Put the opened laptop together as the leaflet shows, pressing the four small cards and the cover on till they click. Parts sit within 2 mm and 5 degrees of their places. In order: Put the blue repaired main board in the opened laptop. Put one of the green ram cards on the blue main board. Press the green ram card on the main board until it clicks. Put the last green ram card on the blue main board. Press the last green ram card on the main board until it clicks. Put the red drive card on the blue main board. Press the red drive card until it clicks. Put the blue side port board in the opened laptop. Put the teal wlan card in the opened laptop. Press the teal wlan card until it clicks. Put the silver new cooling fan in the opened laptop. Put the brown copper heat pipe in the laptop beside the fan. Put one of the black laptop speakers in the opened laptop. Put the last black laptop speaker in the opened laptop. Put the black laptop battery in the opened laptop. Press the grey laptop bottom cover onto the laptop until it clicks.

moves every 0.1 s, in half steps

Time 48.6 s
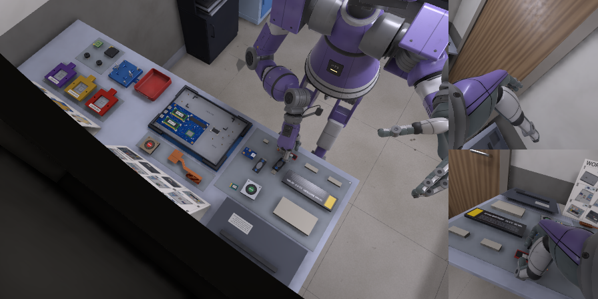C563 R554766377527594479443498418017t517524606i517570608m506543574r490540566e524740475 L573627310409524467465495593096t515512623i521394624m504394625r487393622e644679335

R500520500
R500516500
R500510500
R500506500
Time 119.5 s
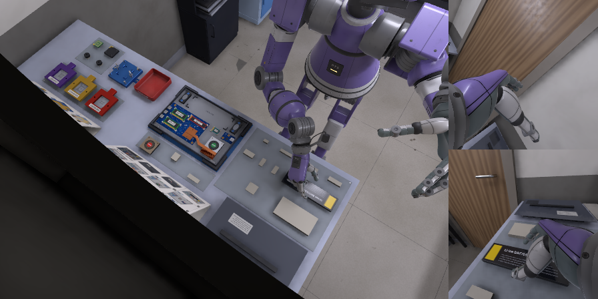C563 R565762344549581467443501418042t515507624i515586626m506543574r490540566e532742450 L573627310409524467465495593096t515512623i521394624m504394625r487393622e644679335

R500510500
R500518500
R500522500
R500518500
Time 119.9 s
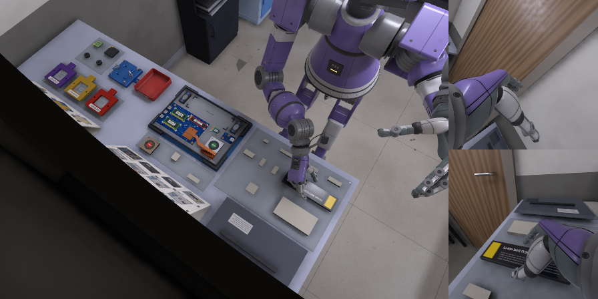C563 R565765344549581467443501418042t515507624i515586626m506543574r490540566e532742451 L573627310409524467465495593096t515512623i521394624m504394625r487393622e644679335

R500512500
R500508500
hold
R500500500
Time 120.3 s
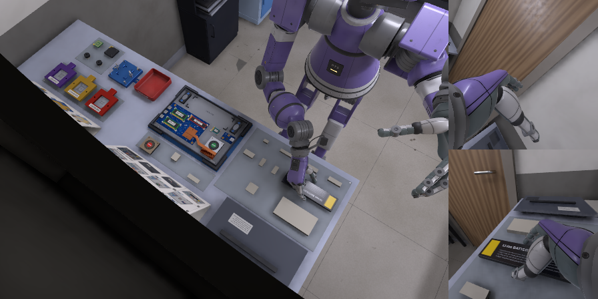C563 R565767344549581467443501418042t515507624i515586626m506543574r490540566e532742451 L573627310409524467465495593096t515512623i521394624m504394625r487393622e644679335

hold
Rt500503500i500498500
Rt500505500i500496500
Ri500495500
Rt500504500i500495500
Rt500504500i500495500
Rt500499500i500499500
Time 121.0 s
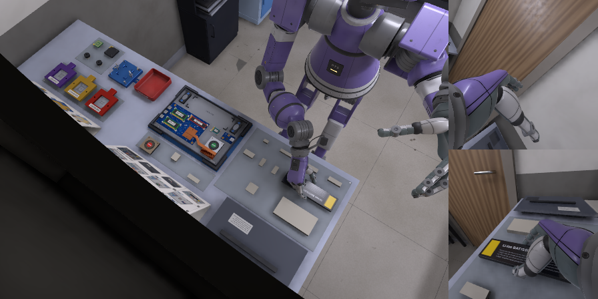C563 R565767344549581467443501418034t515512624i515580625m506543574r490540565e532742451 L573627310409524467465495593096t515512623i521394624m504394625r487393622e644679335

Rt501508499i501491499m500500499r500500499
Rt501517498i502483497m500500497r500500497
Rt501523497i502477496
Rm500500497r500500497
Rt501524495i502476495m500500497r500500497
Rm500500497
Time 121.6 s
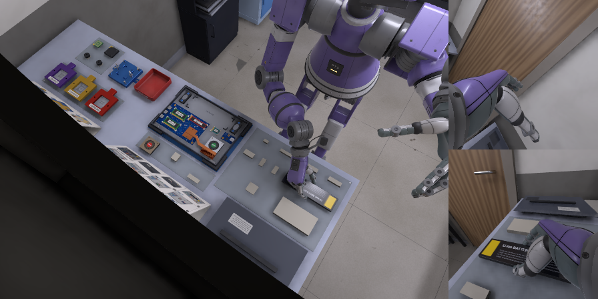C563 R565767344549581467443501418032t515514624i515579625m506543570r490540561e532742451 L573627310409524467465495593096t515512623i521394624m504394625r487393622e644679335

Rt502524496m500500497r500500497
R500498500
R500488500m500500497r500501497
R498474501
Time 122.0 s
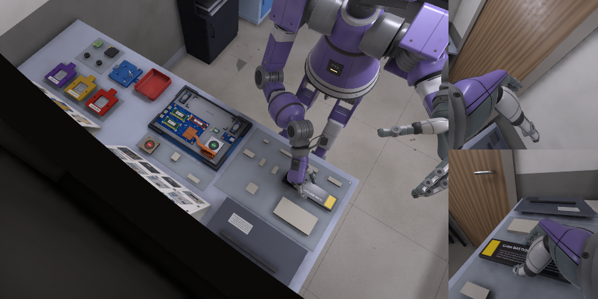C563 R565766344549581467443501418032t515514624i515579625m506543566r490540558e532742451 L573627310409524467465495593096t515512623i521394624m504394625r487393622e644679335

R490452507
R477436519m500501498r500501499e469494501
R454444541e442488521
R433466557e431486547
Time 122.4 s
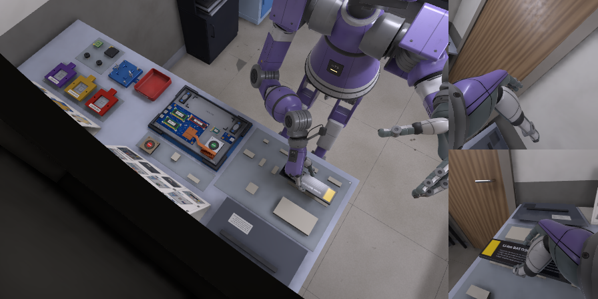C563 R560755349549581467443501418033t515514624i515579625m506544564r490542556e526741453 L573627309409524467465495593096t515512623i521394624m504394625r487393622e644679335

R422478567m500501499r500502499e430484566
R422486569e434478574
R422488569e435470577
R422488567e436460581
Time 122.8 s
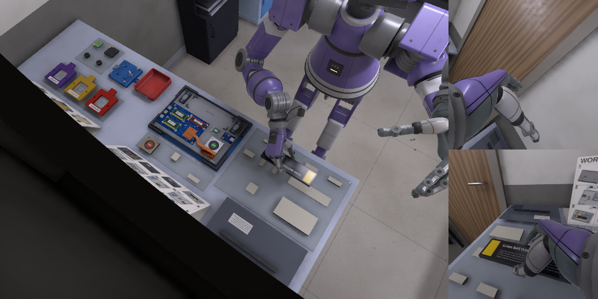C563 R543751364549581467443501418033t515514624i515579625m506545563r490544555e512736469 L573627310409524467465495593096t515512623i521394624m504394625r487393622e644679335

R420488569e436450586
R418488570e438440587
R420492569e442430588
R422494567e446416585
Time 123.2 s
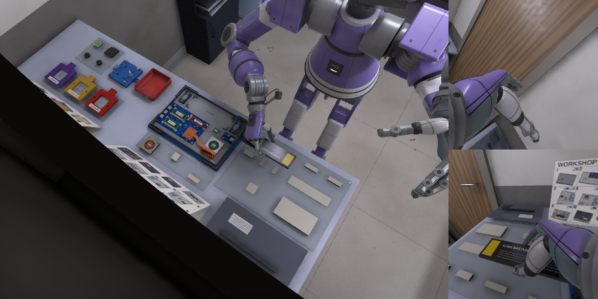C563 R528749377549581467443501418033t515514624i515579625m506545563r490544555e499723488 L573627310409524467465495593096t515512623i521394624m504394625r487393622e644679335

R420498569
R420502569
R422506567
R422508567
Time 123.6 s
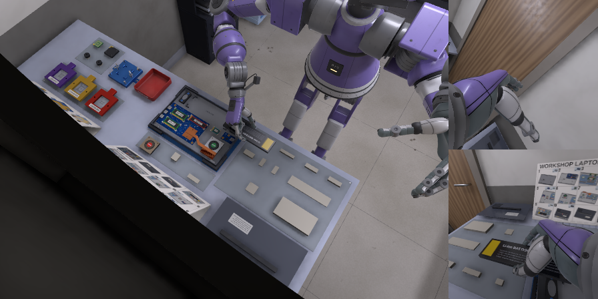C563 R509749395549581467443501418033t515514624i515579625m506545563r490544555e489700505 L573627310409524467465495593096t515512623i521394624m504394625r487393622e644679335

R432508560
R439508549500502500500e466384504
R447506540e465388479
R460504533e471408471
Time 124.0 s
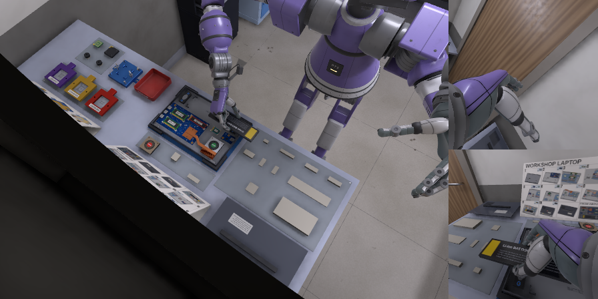C563 R497751405548581467442501418033t515514624i515579625m506545563r490544555e481674506 L573627310409524467465495593096t515512623i521394624m504394625r487393622e644679335

R471504529500498500500e484442482
R475504528e500472500 Le500500500
R472502527
R470502525
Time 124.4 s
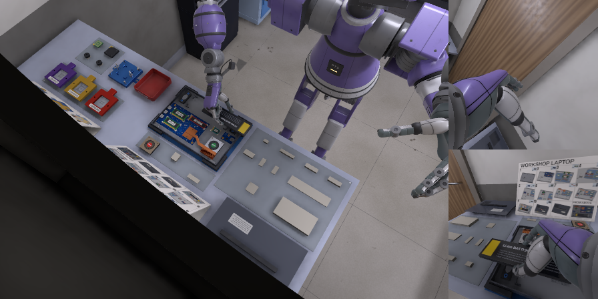C563 R489752412549581467443501418033t515514624i515579625m506545563r490544555e480666505 L573627310409524467465495593096t515512623i521394624m504394625r487393622e644679335

R460504535502500499500
R442510552
R434518559
R439528553
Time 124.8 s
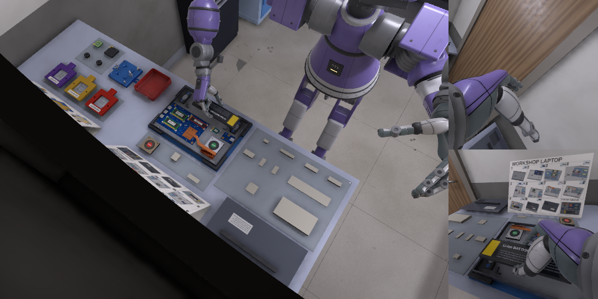C563 R478754423549581467443501418033t515514624i515579625m506545563r490544555e482663508 L573627310409524467465495593096t515512623i521394624m504394625r487393622e644679335

R457534540
R480532518t501524495
R497524503
hold
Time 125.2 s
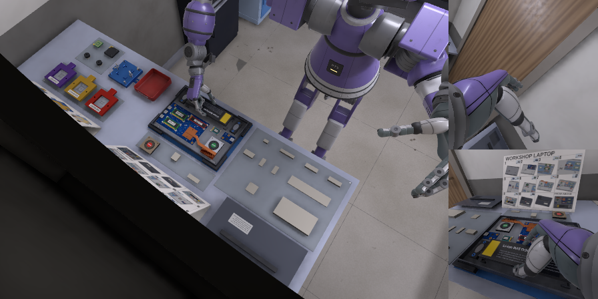C563 R472761428549581468443502418033t514514624i515579625m506545563r490544555e481667507 L573627310409524467465495593096t515512623i521394624m504394625r487393622e644679335

hold
hold
R500502500
R500504500501500502500
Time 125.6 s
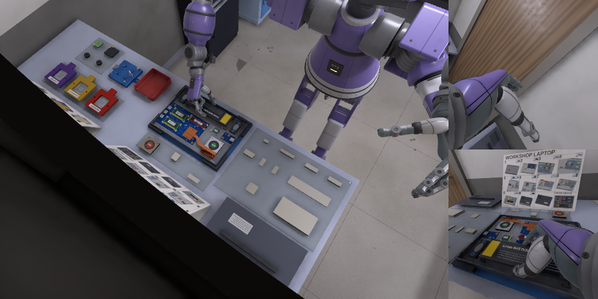C563 R472762428549581468443502418033t514514624i515579625m506545563r490544555e481667507 L573627310409524467465495593096t515512623i521394624m504394625r487393622e644679335

R500506500
R500504500501500502500
R498506501
R500508500
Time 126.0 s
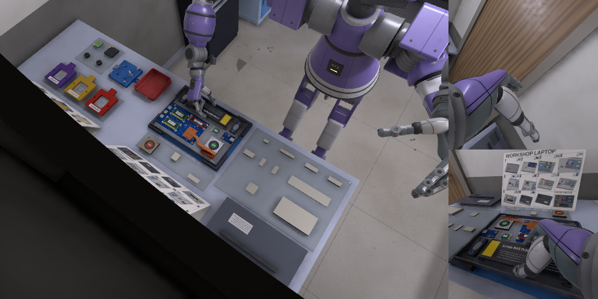C563 R472763428548582468443501418033t514514624i515579625m506545563r490544555e481668507 L573627310409524467465495593096t515512623i521394624m504394625r487393622e644679335

R502506499
R502504499498500499500
R502502499497500497500
R500502500499498496500
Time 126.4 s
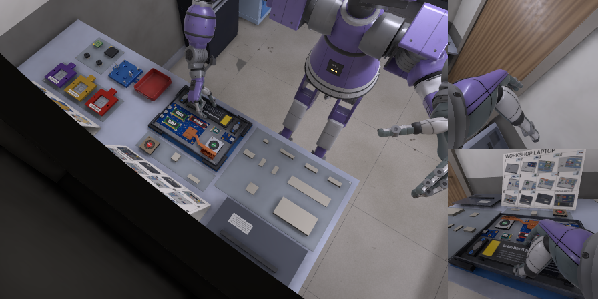C563 R473764427549581467443501418033t514514624i515579625m506545563r490544555e481670506 L573627310409524467465495593096t515512623i521394624m504394625r487393622e644679335

hold
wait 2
Rt501512499i502488499
Rt500499500i500499500
R500498500i500501500
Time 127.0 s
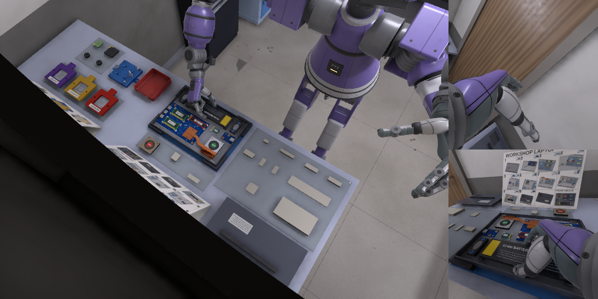C563 R473764427550580467444501417033t515514624i515580625m506545563r490544555e481670506 L573627310409524467465495593096t515512623i521394624m504394625r487393622e644679335

R500496500t500498500i500501500
R500488500498500501500t500497500i500501500
R500478500t500496500i500502500
R500462500t500495500i500503500m500499504r500498504
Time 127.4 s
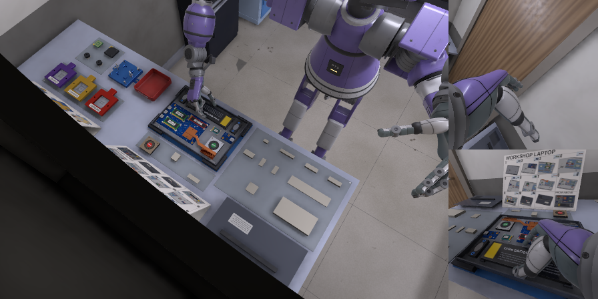C563 R473762427550580467444501417037t515511624i514582625m506545563r490544555e481668507 L573627310409524467465495593096t515512623i521394624m504394625r487393622e644679335

R500446500t500497500m500499506r500499505
R500440500t500499500m500500506r500499505
R501442502m500500506r500499505
R501458502m500499505r500499505
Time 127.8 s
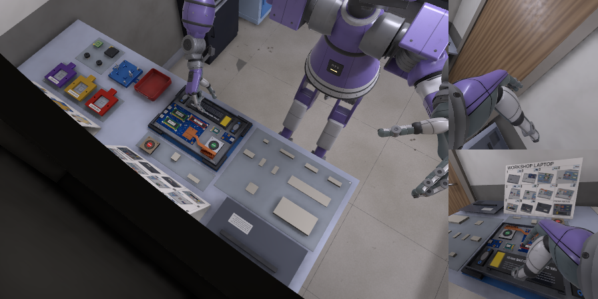C563 R473750428549580467444501417041t515508624i514584625m506544570r490542562e483658508 L573627310409524467465495593096t515512623i521394624m504394625r487393622e644679335

R500474500t500501500m500499504r500499504
R500488500r500499502
R500496500r500499501
hold
hold
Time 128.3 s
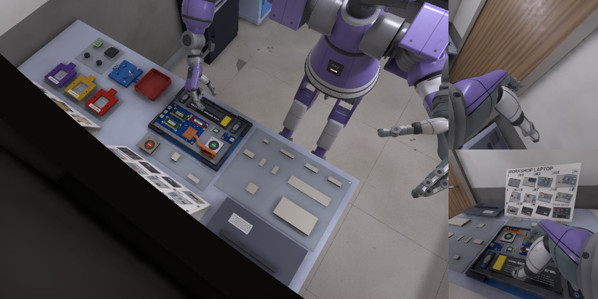C563 R473746428550580467444501417040t515509624i514584625m506543574r490540566e484655509 L573627310409524467465495593096t515512623i521394624m504394625r487393622e644679335

R501502498
R501504489498502501500
R500506473497502503500
R503510453494502508500
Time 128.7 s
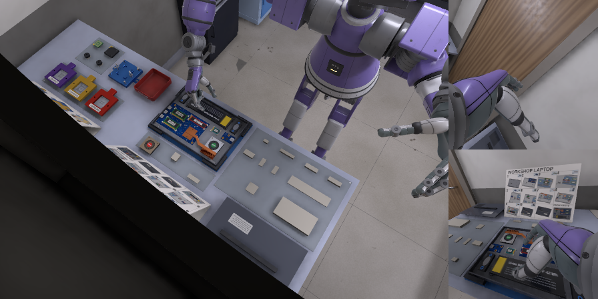C563 R473747425549580465443499418040t515509624i514584625m506543574r490540566e483657508 L573627310409524467465495593096t515512623i521394624m504394625r487393622e644679335

R506514436493504510500
R508514421491508513500
R512512407489510514500
R516506399491510513500
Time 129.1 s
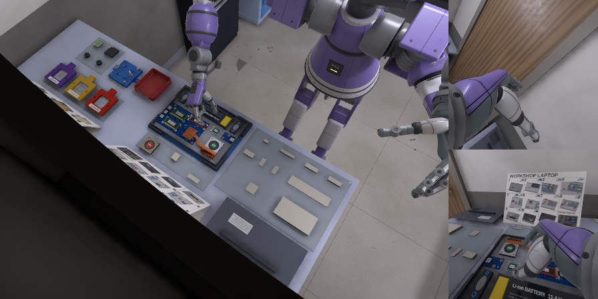C563 R474750411541582459440490420040t515509624i515584625m506543574r490540566e480670505 L573627310409524467465495593096t515512623i521394624m504394625r487393622e644679335

R522500391493510512500e494594466
R530492389495512512500
R537488399498512509500
R545478405502508508500e510596443
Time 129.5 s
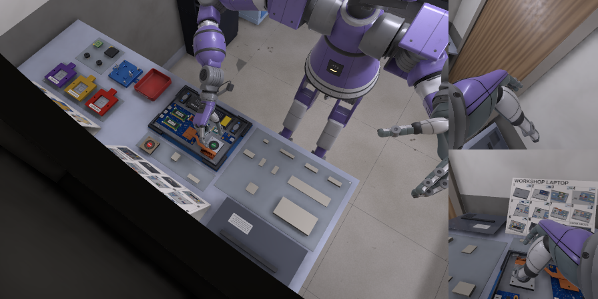C563 R480749384530583453435481426040t515509624i515585625m506543574r490540566e480691496 L573627310409524467465495593096t515512623i521394624m504394625r487393622e644679335

R552474416506506505500e519598438
R560472426508504500500e526592432
R562466440510500497500e529580429
R565466452512496497500e534572430
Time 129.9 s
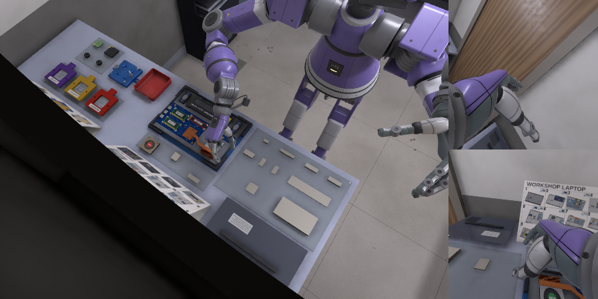C563 R490743369528585456433484427040t515509624i515585625m506543574r490540566e485710481 L573627310409524467465495593096t515512623i521394624m504394625r487393622e644679335

R565466464512492497500e537562429
R559466474512490497500e535550435
R556470484511488495500e534542440
R549472490511488495500e531532449
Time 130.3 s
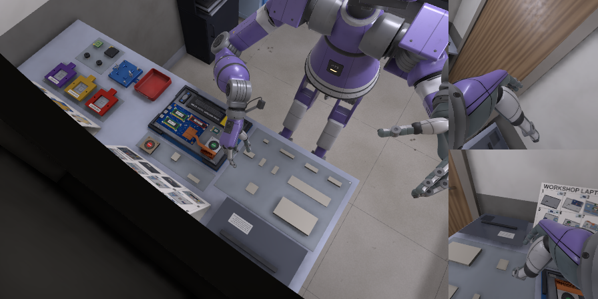C563 R504736362533588466437493422040t515509624i515585625m506543574r490540566e492722467 L573627310409524467465495593096t515512623i521394624m504394625r487393622e644679334

R538476495508490498500e526522459
R529482498506492498500e519514472
R516492499e511508482
R506496498502498499500e504504493
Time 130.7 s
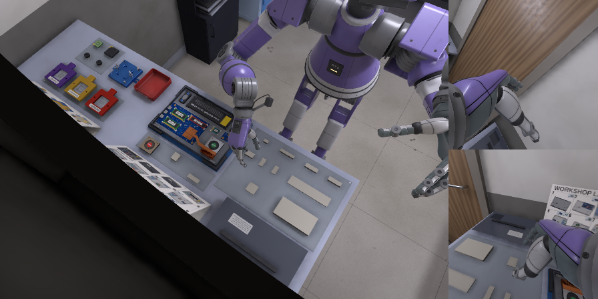C563 R512732361537589473443499418040t515509624i515585625m506543574r490540566e496725460 L573627310409524467465495593096t515512623i521394624m504394625r487393622e644679335

hold
hold
L500500500
R501512502499500498500e502514501 L497514497502500499500e484518494
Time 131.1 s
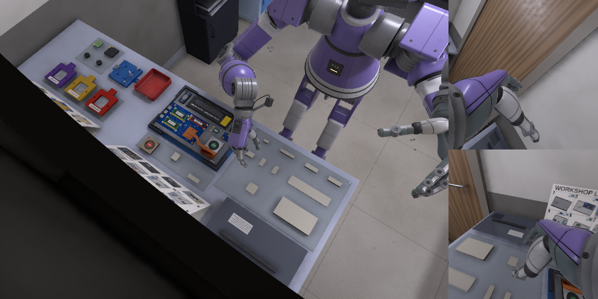C563 R512732361537589473443499418040t515509624i515585625m506543574r490540566e496726460 L573627310409524467465495593096t515512623i521394624m504394625r487393622e644679335

R501532502501500498500e506536498 L496534493e463544486
R501550502e507556494 L494548493501500498500e450562479
R500552500e506564492 L497552497e450566479
R500550500500500500500e506564492 L501550502e453566482
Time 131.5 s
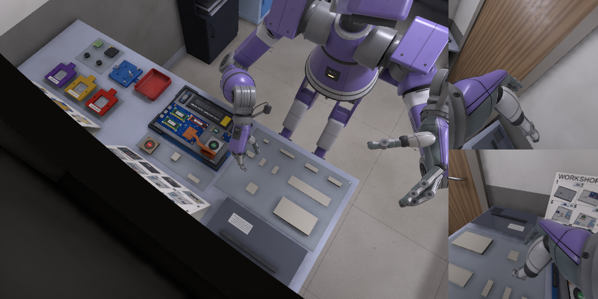C563 R512741362539589474443501418040t515509624i515585625m506543574r490540566e498736459 L572638308409526467465495593096t515512623i521394624m504394625r487393622e635692331

R500544500e505560490 L503542503e456558484
R499532498498500501500e500552487 L503532503e460542485
R499524498e498548486 L504524505499500502500e471532486
R499516498499500502500e499544482 L504514505e485518486
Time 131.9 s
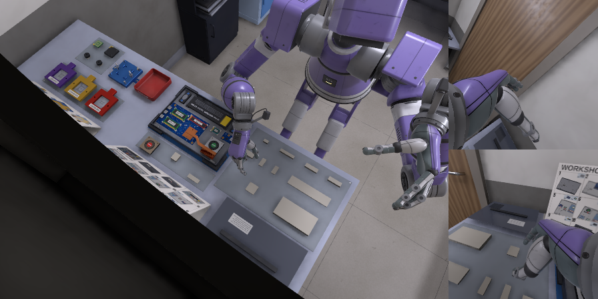C563 R512750361539589474443501418040t515509624i515585625m506543574r490540566e498749457 L573646309409525467465495593096t515512623i521394624m504394625r487393622e627702328

R499502498e500524487 L504502505498500501500
Re501506496
hold
hold
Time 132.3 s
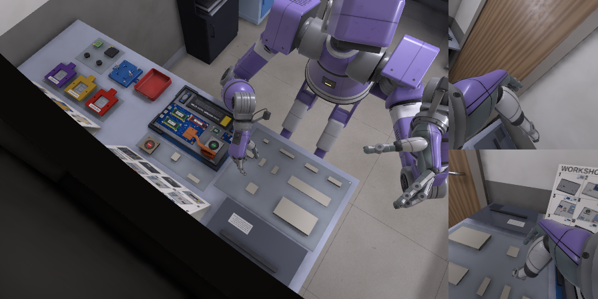C563 R512750361538589473443499418040t515509624i515585625m506543574r490540566e498751455 L573646310409524467465496593096t515512623i521394624m504394625r487393622e626702327

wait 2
Rt500497501i500504501
Rt500490501i500512501
Rt501483500i501517499
Rt501483498i501514497
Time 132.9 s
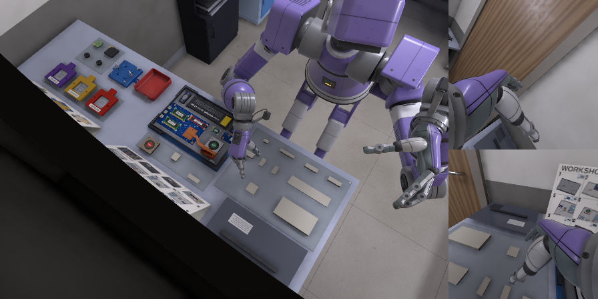C563 R512750361538589474443500418062t515495625i515600625m506543574r490540566e499751455 L573646310409524467465496593096t515512623i521394624m504394625r487393622e626702327

hold
Ri500504499
hold
hold
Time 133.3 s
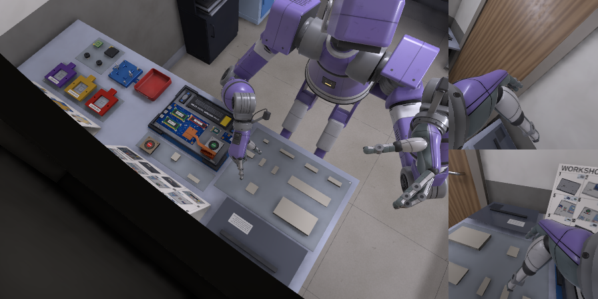C563 R512750361538589474443500418071t515488623i515605624m506543574r490540566e499751455 L573646310409525467465495593096t515512623i521394624m504394625r487393622e626702327

R499500490498500499500t500503501i500495501
R499498475497500497500t500509501i500489501
R499496452496500495500t500511501i500485499
R497496434494500493500t500511500i500487493
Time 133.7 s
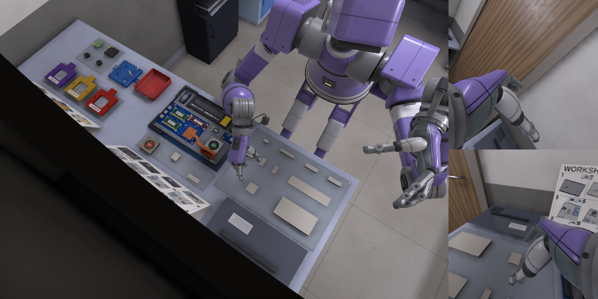C563 R512749353540587471443499418053t516498624i515590624m506543574r490540566e499751451 L573646310409525467465495593096t515512623i521394624m504394625r487393622e626702327

R497496418493500492500t500509496i500487485
R496496407493500490500t500511490i501489485
R497496403492500494500t500512484i501490491
R496498401495502497500t500510486i501490497
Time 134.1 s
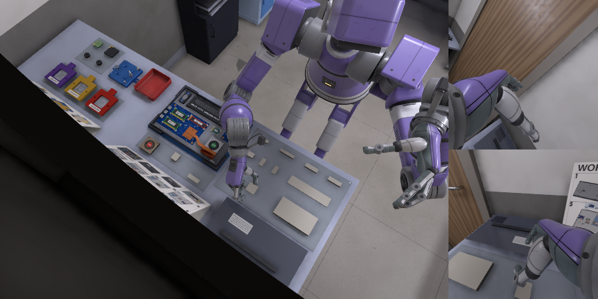C563 R511748333545583468444499417030t516514611i516574608m506543574r490540566e502749435 L573646310409525467465495593096t515512623i521394624m504394625r487393622e626702327

R498502402499502504500t501511492i501494500
R501506398503502510500t501510497i501495500e493450421
R502510399509502518500t500502499i500497499e479430421
R498514401513502523500t500501499i501494498m500500498r500500499e499426413
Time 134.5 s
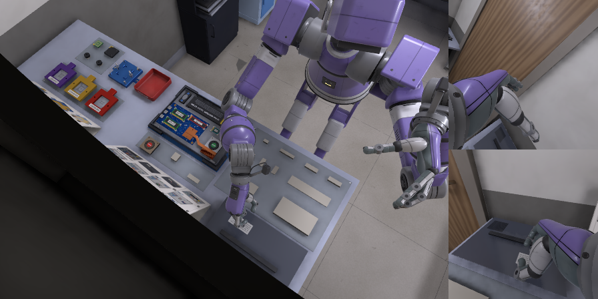C563 R510750311537589472443498418018t517522606i517568607m506543574r490540566e501739418 L573646310409525467465496593096t515512623i521394624m504394625r487393622e626702327

R498516401514502527500i500499500m500500501r499500500e529430406
R501520404514502527500t501503500m500500501r500500501e548430409
R503530418513502523500t500501500i500501500r500500501e552432420
R503536439509502518500t500505499i501495498m500500498r500500498e545436441
